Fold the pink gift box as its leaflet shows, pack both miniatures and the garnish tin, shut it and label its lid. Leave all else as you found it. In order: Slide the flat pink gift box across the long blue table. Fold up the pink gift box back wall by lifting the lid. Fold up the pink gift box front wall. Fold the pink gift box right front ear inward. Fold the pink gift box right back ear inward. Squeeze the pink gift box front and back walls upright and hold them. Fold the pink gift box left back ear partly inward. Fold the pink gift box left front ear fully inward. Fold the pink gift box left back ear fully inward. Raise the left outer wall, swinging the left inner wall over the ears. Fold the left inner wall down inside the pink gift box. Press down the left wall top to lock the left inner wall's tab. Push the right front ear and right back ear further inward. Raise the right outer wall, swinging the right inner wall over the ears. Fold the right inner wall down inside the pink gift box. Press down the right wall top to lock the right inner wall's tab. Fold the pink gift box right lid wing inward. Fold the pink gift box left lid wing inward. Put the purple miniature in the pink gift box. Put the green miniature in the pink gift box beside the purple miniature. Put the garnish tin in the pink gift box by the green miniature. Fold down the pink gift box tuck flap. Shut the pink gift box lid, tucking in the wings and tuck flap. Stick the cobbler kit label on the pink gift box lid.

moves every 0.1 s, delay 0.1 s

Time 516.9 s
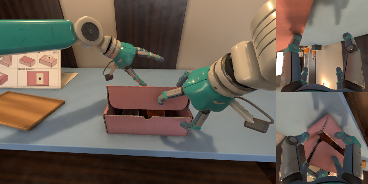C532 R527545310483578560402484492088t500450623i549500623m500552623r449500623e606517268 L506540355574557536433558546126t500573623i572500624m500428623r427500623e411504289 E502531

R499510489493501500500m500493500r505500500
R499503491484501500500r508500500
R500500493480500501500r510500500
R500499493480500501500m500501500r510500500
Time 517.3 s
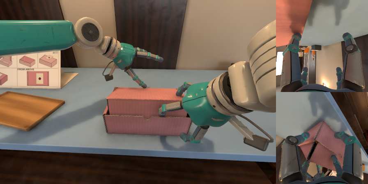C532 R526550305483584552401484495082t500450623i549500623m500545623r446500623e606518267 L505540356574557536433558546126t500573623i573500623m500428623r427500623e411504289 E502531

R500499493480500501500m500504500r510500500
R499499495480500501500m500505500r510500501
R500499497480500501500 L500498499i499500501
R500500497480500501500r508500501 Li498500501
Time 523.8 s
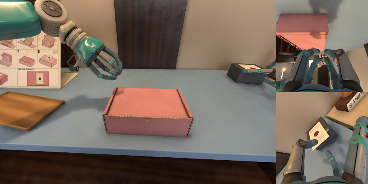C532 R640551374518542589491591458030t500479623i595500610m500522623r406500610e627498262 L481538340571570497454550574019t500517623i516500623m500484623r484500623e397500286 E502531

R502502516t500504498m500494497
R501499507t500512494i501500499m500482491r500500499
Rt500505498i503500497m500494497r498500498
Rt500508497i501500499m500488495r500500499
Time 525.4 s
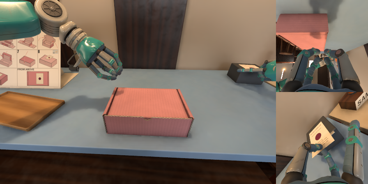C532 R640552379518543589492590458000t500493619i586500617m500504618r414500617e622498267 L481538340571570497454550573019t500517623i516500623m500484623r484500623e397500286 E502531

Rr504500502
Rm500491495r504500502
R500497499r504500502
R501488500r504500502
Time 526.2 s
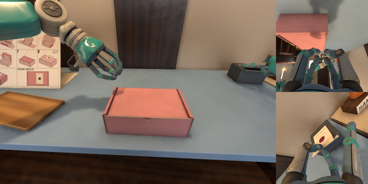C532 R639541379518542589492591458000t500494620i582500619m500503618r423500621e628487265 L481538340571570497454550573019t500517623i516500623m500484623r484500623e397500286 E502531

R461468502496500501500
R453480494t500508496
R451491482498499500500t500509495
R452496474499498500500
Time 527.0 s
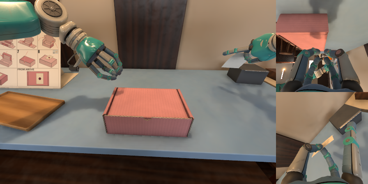C532 R601529367515548587492588453000t500494621i582500619m500503619r424500622e630477264 L481538340571570497454550573019t500517623i516500623m500484623r484500623e397500286 E502531

R451499473499498500500
R451499473499498500500
R451499474498498500500
R451498474498498501500
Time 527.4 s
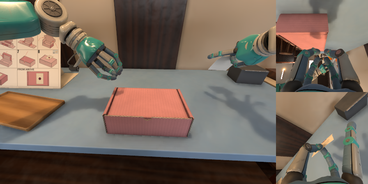C532 R582530357513549586493587452000t500494621i582500619m500503619r424500622e628479267 L481538340571570497454550573019t500517623i516500623m500484623r484500623e397500286 E502531

R451498473
R451498473499498500500
R451498473499498500500
R452498473499498500500
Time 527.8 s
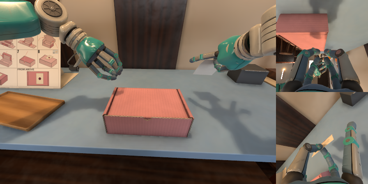C532 R558529344510551585494586449000t500494621i583500619m500503619r424500622e618485276 L481538340571570497454550573019t500517623i516500623m500484623r484500623e397500286 E502531

R452499473499498500500
R451499474499498500500
R451498474499499500500
R451498473498499500500
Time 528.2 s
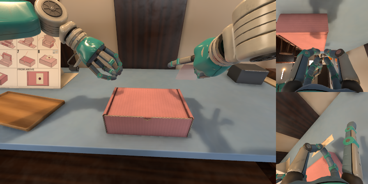C532 R540529334508552585495585448000t500494621i583500619m500503619r424500622e607490282 L481538340571570497454550573019t500517623i516500623m500484623r484500623e397500286 E502531

R451499473498498500500
R451498473499498501500
R455498475499498501500
R472499484
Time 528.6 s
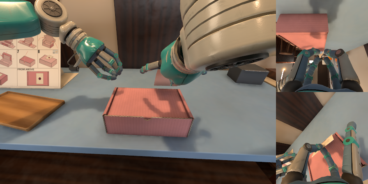C532 R518529323506554584496584446000t500494621i583500619m500503619r424500622e587495289 L481538340571570497454550573019t500517623i516500623m500484623r484500623e397500286 E502531

R490499494
hold
hold
R499499507 L508500498
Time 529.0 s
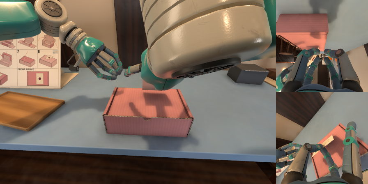C532 R511529319505555583497584445000t500494621i583500619m500503619r424500622e579497290 L481538340571570497454550573019t500517623i516500623m500484623r484500623e397500286 E502531

R498500512 L516502497
R499506507 L521503497e512499506
R499512498 L520503497
R499515490 L519502497
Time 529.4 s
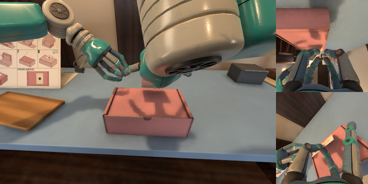C532 R510530322505555583496584445000t500494621i583500619m500503619r424500622e579497290 L487539339571570497454550573019t500517623i516500623m500484623r484500623e400500287 E502531

R499515487 L519502496
R500514488 L520502495
R500515489 L520503495
R499516490 L519503495
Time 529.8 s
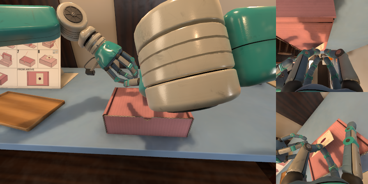C532 R510537318505555584497584445000t500494621i583500619m500503619r424500622e578501288 L496541338571570497454550574019t500517623i516500623m500484623r484500623e406501289 E502531

R499515492 L518502495
R500509495 L511500497
hold
hold
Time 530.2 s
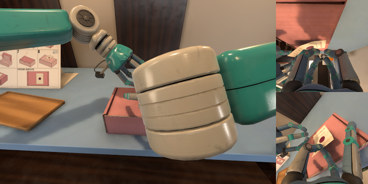C532 R510544315505555583497584445000t500494621i583500619m500503619r424500622e578505287 L503542336571570497454550574019t500517623i516500623m500484623r484500623e410502290 E502531

hold
hold
R501499498 L513503497
R502499497t500510494 L525507496
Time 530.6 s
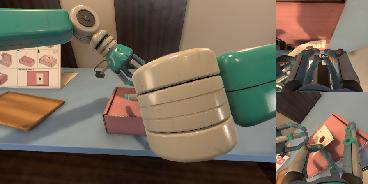C532 R510544315505555583497584445000t500494621i583500619m500503619r424500622e578505286 L503543337571570497454550573019t500517623i516500623m500484623r484500623e412502290 E502531

L525508495
L517509496
L507516498
L502521499
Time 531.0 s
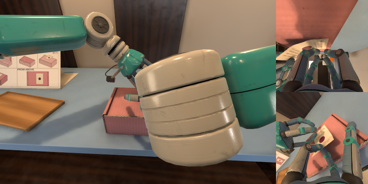C532 R510544314505555583496584445000t500494621i583500619m500503619r424500622e578505286 L512546335571570497454550574019t500517623i516500623m500484623r484500623e418504291 E502531

L501515499
Li503500501
Lt500505503i506500502
Lt500507504i508500503
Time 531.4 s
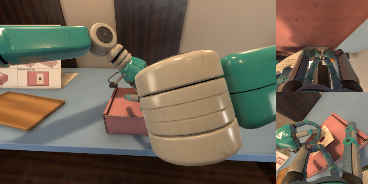C532 R510544314505555584497584445000t500494621i583500619m500503619r424500622e578505287 L513551335572570497454550574014t500511620i511500621m500484623r484500623e420506290 E502531

Rt500507496m500492495 Lt500508504i509500504
Rt500503499i501500500m500497499 Lt500509504i510500504
Rt500499500m500501500 Lt500510505i511500505
Rt500498500m500502500 Lt500511505i512500505
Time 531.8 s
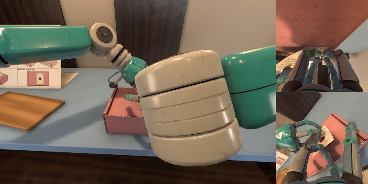C532 R510544314505555584497584445000t500493621i583500619m500503620r424500622e578505287 L513551335572570497454550574014t500511621i511500621m500484623r484500623e420506290 E502531

Rt500497500m500504500 Lt500512505i513500505
Rt500496500i499500501m500505500 Lt500513505i514500505
Rt500489501i506500496m500515502r490500495 Lt500515506i515500506
Rt500489501i509500494m500518503r488500494 Li516500506
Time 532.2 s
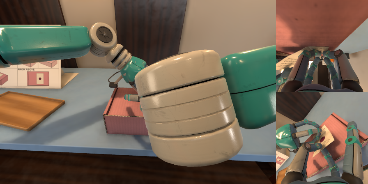C532 R510544314505555584497584445004t500490621i583500619m500507619r424500622e578505287 L513551335572570497454550574014t500511621i511500621m500484623r484500623e420506290 E502531

Rt500491501i506500495m500519503r488500493 L499507499499500501500t500516506i517500506
Ri504500497m500515503r489500492 Lt500517506i518500506
Rt500498501i504500497m500510502r491500493 Lt500518506i519500506
Rr492500494 Lt500519506i520500506
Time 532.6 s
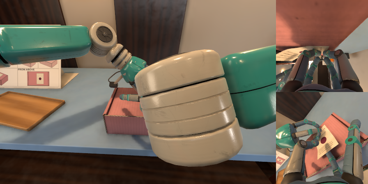C532 R510544314505555584497584445034t500479623i588500615m500527623r410500614e578505287 L513550335572570497454550574015t500512621i512500622m500484623r484500623e420506290 E502531

Rm500502501 L498508499t500519506i520500506
Ri504500497m500499500 Lt500519506i520500506
Ri503500497m500497500 Lt500519506i520500505
Ri503500497m500496500 Lt500519506i520500505
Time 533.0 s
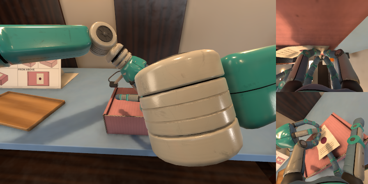C532 R510544314505555584497584445038t500479623i592500612m500530624r404500609e578505287 L513550335572570497454550574017t500514622i514500622m500484623r484500623e420506291 E502531

Ri503500497m500495500 Lt500520506i521500505
Ri502500498m500495500
R500500502i502500498m500495500 Lt500519505
Li520500505
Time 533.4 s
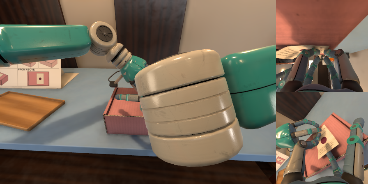C532 R510544314505555584497584445033t500479623i592500612m500525624r404500609e578505287 L513550335572570497455550574018t500515623i515500623m500484623r484500623e420506291 E502531

Ri505500496m500497500 Li520500505
Li520500505
hold
R500499500 Lt500517505
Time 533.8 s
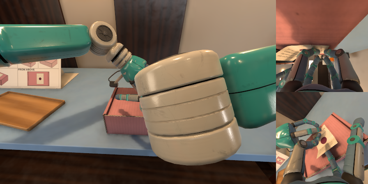C532 R510544315505555584497584445028t500479623i593500611m500520623r404500609e578505287 L513550335572569497455550574018t500516623i516500623m500484623r484500623e420506291 E502531

R500499498m500501500
R500499496m500501500
R500499495m500501499 Li520500505
R500499493 Lt500516505
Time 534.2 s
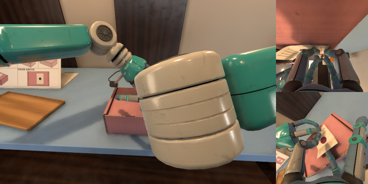C532 R510544314505555584496584446031t500479623i596500609m500523624r404500609e578506287 L513550335572569497455550574018t500516623i516500623m500484623r484500623e420506290 E502531

R500499501m500498498 L500499500500500500500
Rm500496497
hold
Lt500506502i512500503
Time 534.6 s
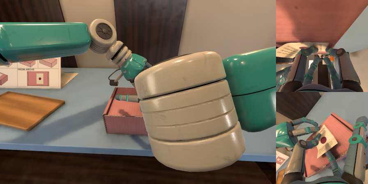C532 R510544314505555584496584445030t500479623i596500609m500522623r404500609e578505286 L513548335572569497455550574025t500522625i523500625m500484623r484500623e419506291 E502531

Lt500505501i510500502
Lt500503501i509500502
R500499499 L499505499t500502501i507500502
L499507499t500501500i506500502
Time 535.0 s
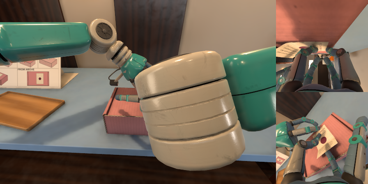C532 R510544314505555584497584445030t500479623i596500609m500522622r404500609e578505286 L513548335572569497455550574025t500522625i523500625m500484623r484500623e420506290 E502531

Rm500499500 L499509499t500499500i504500501
Rm500500501 Lt500499500i503500501
Lt500499500i503500501
Lt500498500i503500502
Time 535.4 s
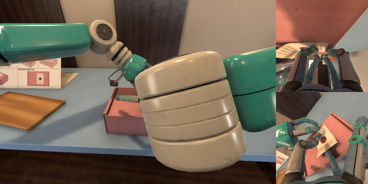C532 R510544314505555584497584445029t500479623i596500609m500521622r404500609e578505287 L513549335572569497455550574023t500520625i521500625m500484623r484500623e420506291 E502531

Li503500502
Lt500498500i503500502
R500499498 Lt500499499i503500501
R500499496 Lt500499499i503500501
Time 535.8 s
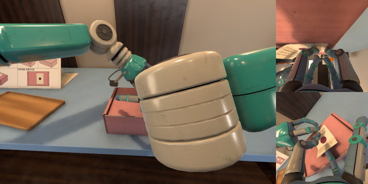C532 R510544314505555584497584445029t500479623i596500609m500521623r404500609e578505286 L513549336572569497455550574020t500518624i518500624m500484623r484500623e420506290 E502531

R500500495 Lt500499499i503500501
R500500496 Lt500498500
R500500496 Li503500501
R500500495 Lt500498500
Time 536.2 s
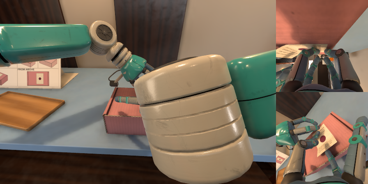C532 R510544312505555584497584445029t500479623i596500609m500521623r404500609e578506286 L513549336572569498455550574020t500517623i517500624m500484623r484500623e420506290 E502531

R500499495
R500499496
hold
hold
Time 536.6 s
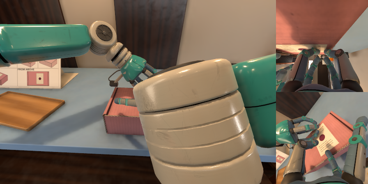C532 R510544310505555584497584445029t500479623i596500609m500521623r404500609e577507286 L513550336572569498455550574019t500516623i516500623m500484623r484500623e420506290 E502531

hold
hold
R500499499
R500499498
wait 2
R503496499499500500500
